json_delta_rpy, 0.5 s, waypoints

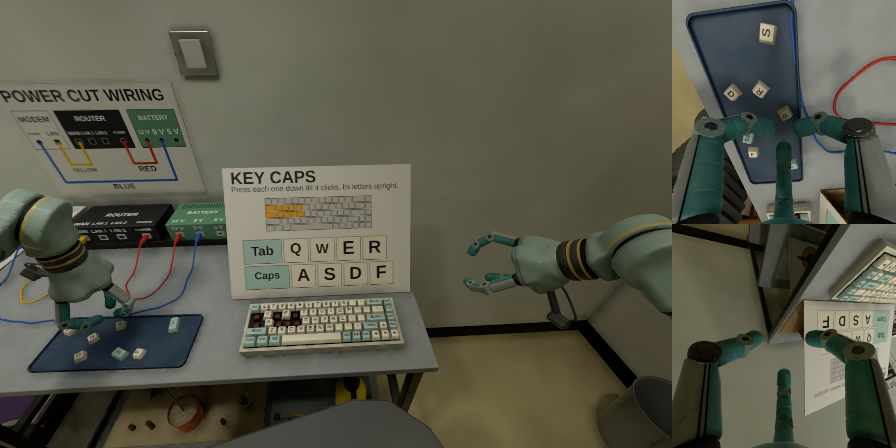R 395 -405 130, 65 27 -71, 26 80 54, 56, tips 0 -36 147, 31 18 147, -31 18 146. L 559 318 49, 0 0 -100, 99 17 0, 23, tips 0 19 133, 17 -10 133, -17 -10 133. Base. Camera 108 -25 532, 77 -22 -60, -28 -96 0

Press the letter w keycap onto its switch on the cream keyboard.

{"right": {"position": {"x": 0.3, "y": 0.0, "z": -0.2}, "thumb": {"thumb_x": 0.0, "thumb_y": -0.1, "thumb_z": 0.0}, "index": {"index_x": -0.1, "index_y": -0.2, "index_z": 0.0}, "middle": {"middle_x": 0.0, "middle_y": 0.1, "middle_z": -0.1}}, "left": {"position": {"x": -1.0, "y": -0.7, "z": -41.8}, "grip": 0.13, "thumb": {"thumb_x": 0.0, "thumb_y": -1.5, "thumb_z": 0.0}, "index": {"index_x": -1.3, "index_y": 1.2, "index_z": 0.0}, "middle": {"middle_x": 1.3, "middle_y": 1.2, "middle_z": 0.0}}, "base": {"forward": 0.1, "left": 0.1, "turn_left": 0.0}}
